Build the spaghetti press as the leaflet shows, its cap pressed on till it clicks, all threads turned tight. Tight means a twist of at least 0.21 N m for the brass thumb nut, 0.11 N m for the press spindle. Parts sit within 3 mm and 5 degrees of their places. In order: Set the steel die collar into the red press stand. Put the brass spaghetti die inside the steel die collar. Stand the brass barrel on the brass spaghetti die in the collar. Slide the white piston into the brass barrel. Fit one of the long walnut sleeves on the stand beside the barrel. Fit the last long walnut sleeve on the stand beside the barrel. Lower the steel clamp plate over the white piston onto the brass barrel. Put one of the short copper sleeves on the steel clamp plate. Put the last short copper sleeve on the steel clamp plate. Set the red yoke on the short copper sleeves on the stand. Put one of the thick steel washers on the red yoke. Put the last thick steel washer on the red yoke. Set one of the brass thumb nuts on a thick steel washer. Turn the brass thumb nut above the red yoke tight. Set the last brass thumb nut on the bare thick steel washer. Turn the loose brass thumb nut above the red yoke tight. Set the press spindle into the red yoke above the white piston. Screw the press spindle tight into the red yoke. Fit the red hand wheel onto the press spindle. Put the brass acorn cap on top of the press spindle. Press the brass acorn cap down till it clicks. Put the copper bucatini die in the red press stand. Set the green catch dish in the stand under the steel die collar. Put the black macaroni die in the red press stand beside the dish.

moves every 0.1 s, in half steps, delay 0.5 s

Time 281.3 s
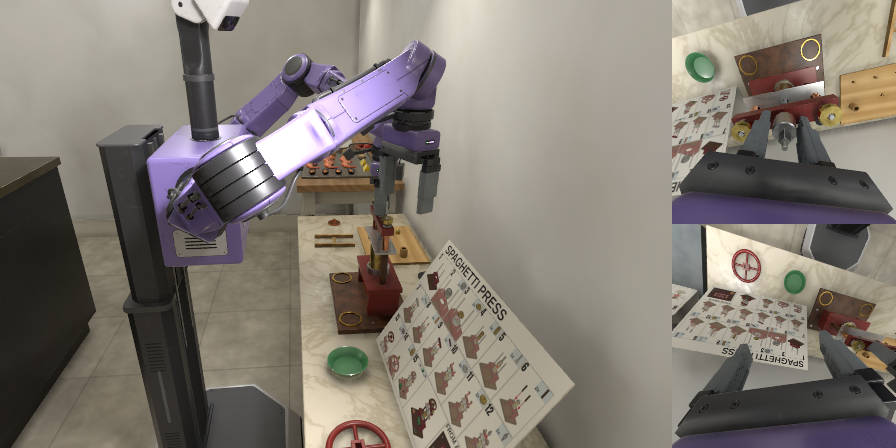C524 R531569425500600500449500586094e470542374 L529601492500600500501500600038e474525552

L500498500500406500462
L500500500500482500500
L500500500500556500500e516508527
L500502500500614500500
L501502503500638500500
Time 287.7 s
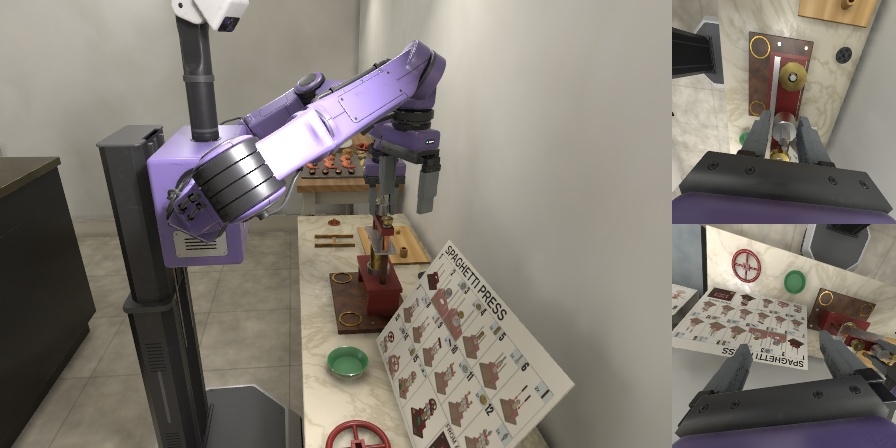C524 R531569425500600500449500586094e470542374 L529602492500600500597500525038e482536561

L502498501500352500500e464460456
L502498501500352500500
L500498500500352500500
L500500500500352500500e462472448
L500500500498356499500
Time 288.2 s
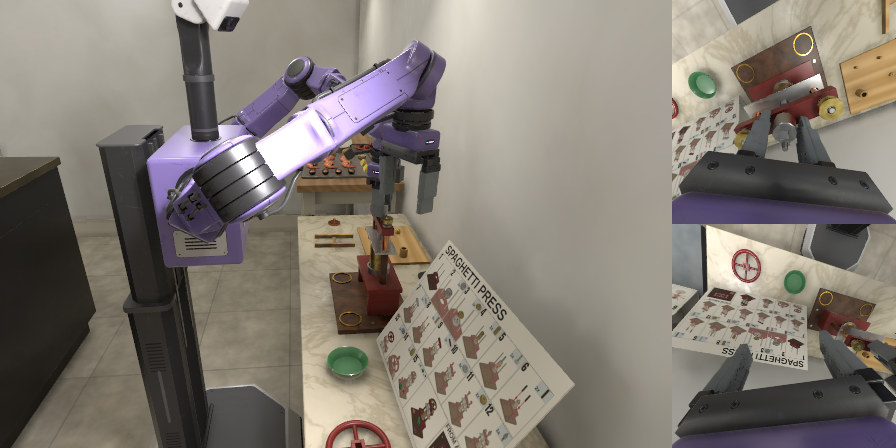C524 R531569425500600500449500586094e470542374 L529602492500600500530500595038e475526554

L500500500498374499500
L500500500500408500462
L500500500500482500500
L500500500500556500500e516508524
L499500502500612500500
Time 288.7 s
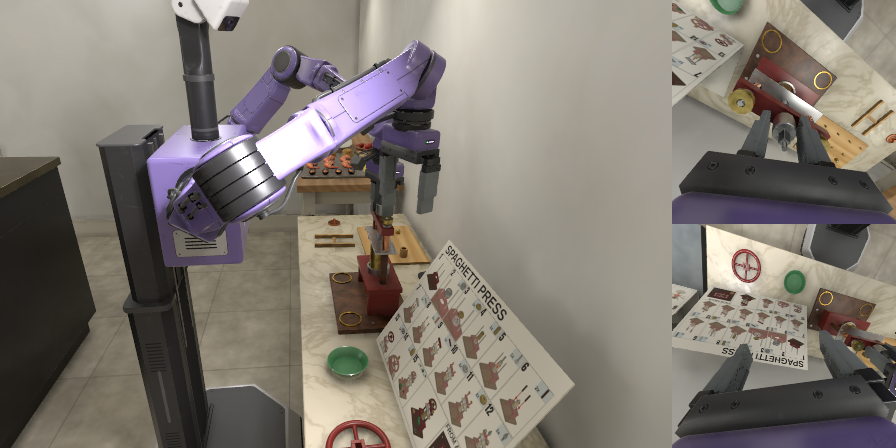C524 R531569425500600500449500586094e470542374 L529602492500600500435500576038e468520543

L500500500500638500500
L502500501500646500500e539528558
L502500501500650500500
L502500501500650500500
L502500501500648500500e539542550
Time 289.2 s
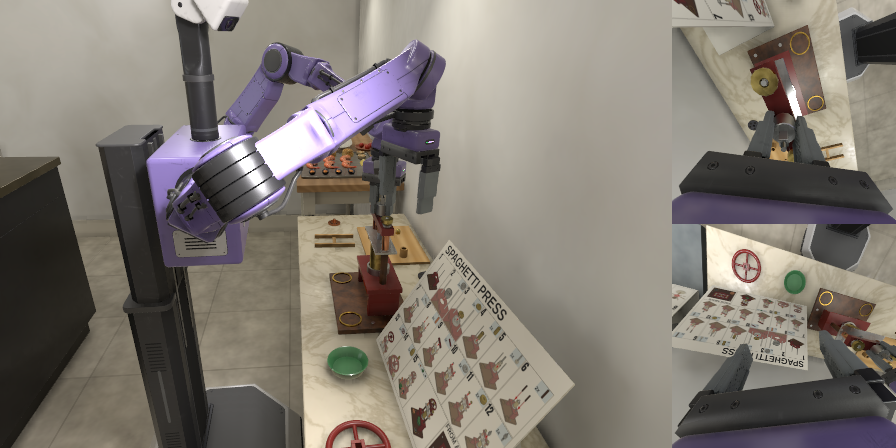C524 R530569425500600500449500586094e470542374 L529602492500600500416500554029e467519542

L501500498500648500500
L501500498498648499500
L501500498498648499500e537550542
L501500498498648499500
L501500498498648499500
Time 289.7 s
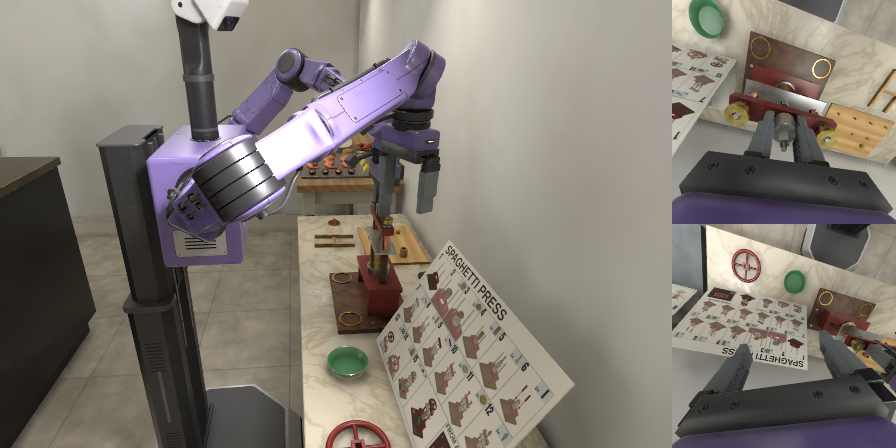C524 R530569425500600500449500586094e470542374 L529602492500600500500500600029e475525553

L501500498498648499500e533556530
L499500497498648499500
L499502497498650499500e531562526
L499502497498650499500
L499502497500650500500e525560516
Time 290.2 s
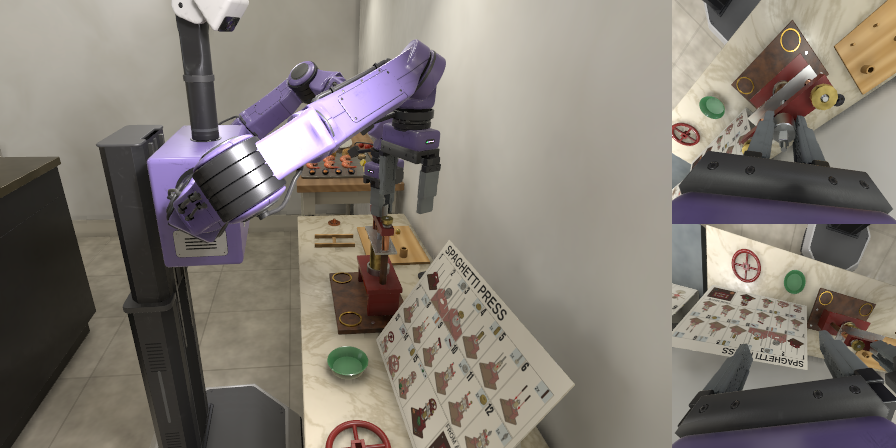C524 R531569425500600500449500586094e470542374 L529603493500600500584500554029e482535561

L499502497500648500500
L499502497500648500500e521562511
L498502496500648500500
L497502498500648500500e520566506
L497502498500648500500
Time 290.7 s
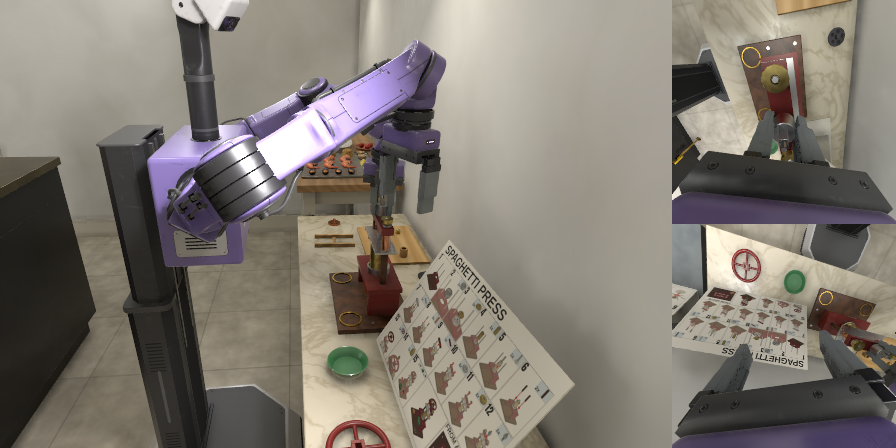C524 R531569425500600500449500586094e470542374 L529603493500600500585500448029e487546565

L497502498500650500500e516568501
L498502499500650500500
L498502499500650500500
L497502501500648500500e510562492
L497502501500644500500
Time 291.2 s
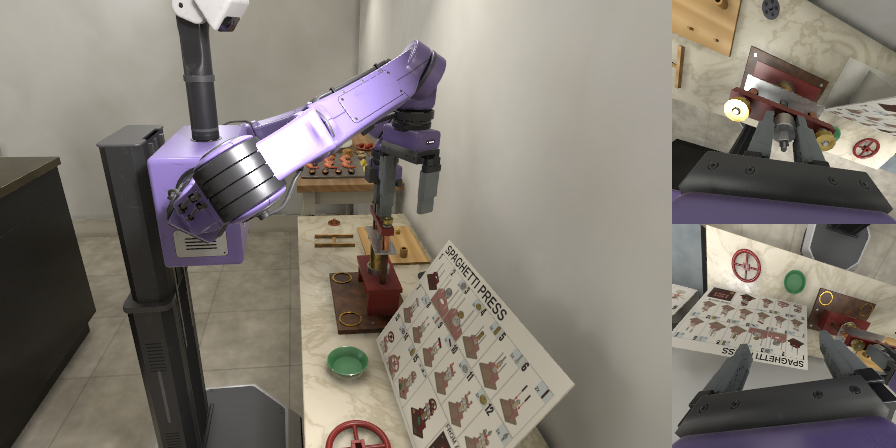C524 R531569425500600500449500586094e470542374 L529603492500600500502500400029e491557567

L497502501500626500500
L497502501500602500500e505544489
L499500502500564500500
L499500502500534500500
hold
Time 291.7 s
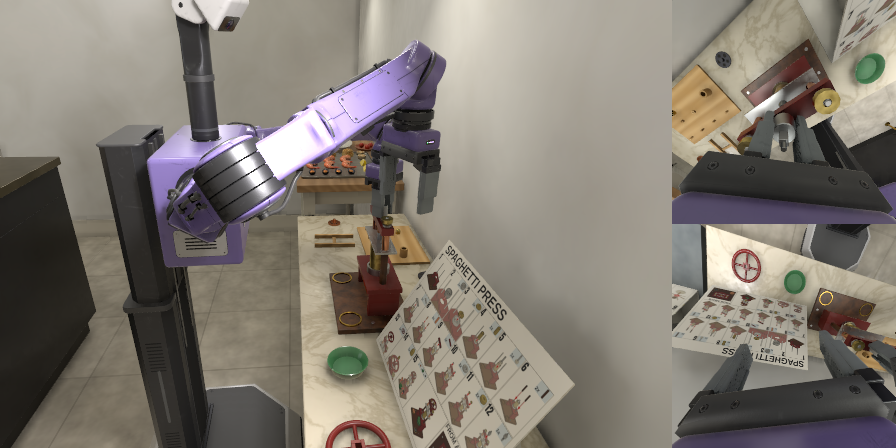C524 R531569425500600500449500586094e470542374 L529603492500600500422500438029e494569566

hold
hold
hold
L499500502500456500510
L499500502500414500509e497464508
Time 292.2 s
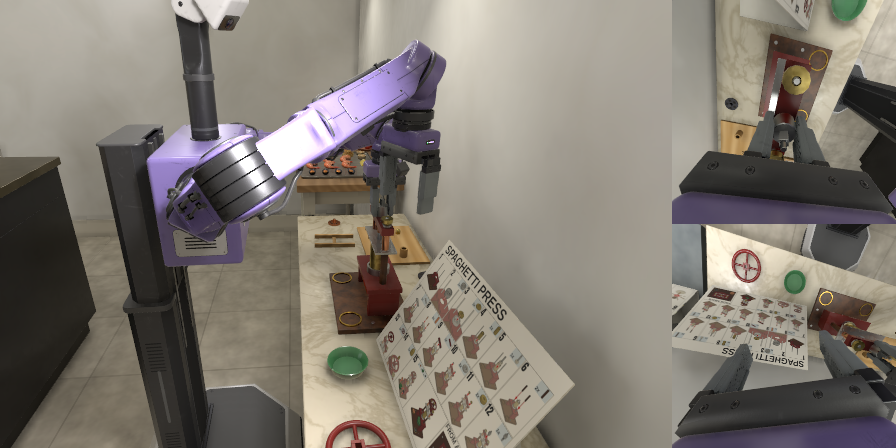C524 R531569425500600500449500586094e470542374 L529603492500600500401500488029e494575564

L499500502500376500500
L499500502500362500500e494446510
L499500502500358500500
L500500500500358500500e490446508
L500500500500358500500
L500500500500358500500e487448506
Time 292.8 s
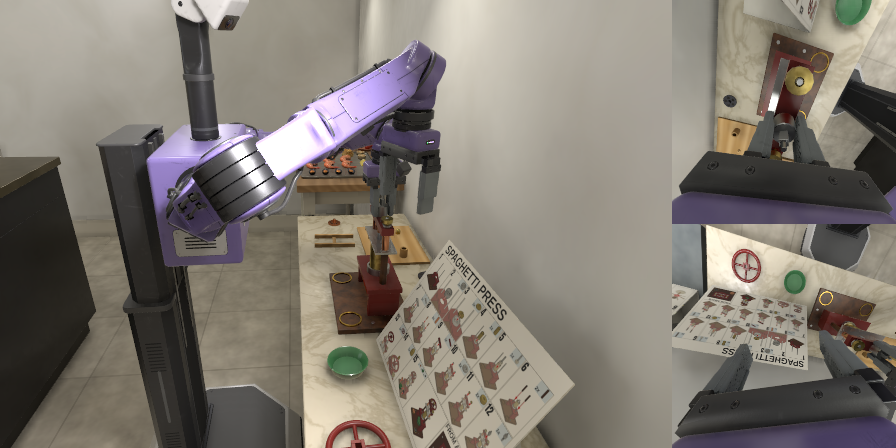C524 R531569425500600500449500586094e470542374 L529603492500600500410500457031e494571565

L500498500500358500500
L500498500500358500500
L500498500500358500500e482446498
L500500500500358500500
L500500500498360499500
